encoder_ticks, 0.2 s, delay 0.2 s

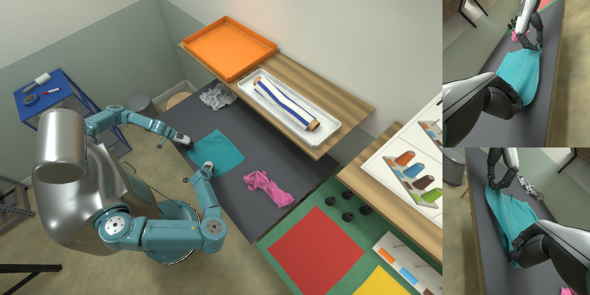R joints 76 41 -104 111 32 -44 54, 450 -93 18, 0 -1 -100, 76 65 0, 0, tips 14 43 122, 22 55 124, 4 53 123. L joints 47 46 -67 116 37 -56 28, 440 121 32, 0 0 -100, -76 65 0, 0, tips 15 -44 122, 20 -54 124, 5 -52 123. Torso joints 296. Base. Camera 343 -572 1073, 21 47 -86, 79 -60 -13
2918,2512,861,3309,2417,1546,2662,0,14,43,122,22,55,124,4,53,123,2588,2568,1282,3363,2472,1412,2364,0,15,-44,122,20,-54,124,5,-52,123,296,0,0,2048

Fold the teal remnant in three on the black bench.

2937,2520,867,3331,2440,1530,2655,0,18,62,113,20,40,118,5,50,122,2588,2568,1282,3363,2472,1412,2364,0,18,-63,113,20,-40,118,5,-48,121,296,0,0,2048
